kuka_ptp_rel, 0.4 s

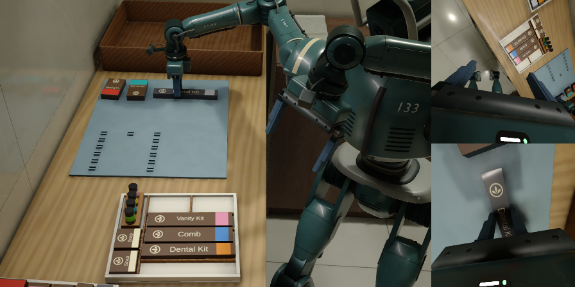R joints 80 136 -95 92 -83 78 10, 34 -681 34, 0 0 -100, -83 -56 0, 33. L joints 143 10 -107 83 -46 76 -122, 419 -47 349, 24 -21 -95, -18 -97 17, 110. Torso joints 373. Base. Camera 1110 297 956, -62 -48 -62, -61 80 0

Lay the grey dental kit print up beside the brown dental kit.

R: PTP_REL {A1 0.13, A2 0.61, A3 3.25, A4 0.40, A5 -0.07, A6 3.34, A7 0.23}
R: GRIP(30.7)
L: PTP_REL {A1 -0.08, A2 0.10, A3 -0.08, A4 0.29, A5 -0.10, A6 -0.24, A7 0.09}
SET_torso({t1 1.5})
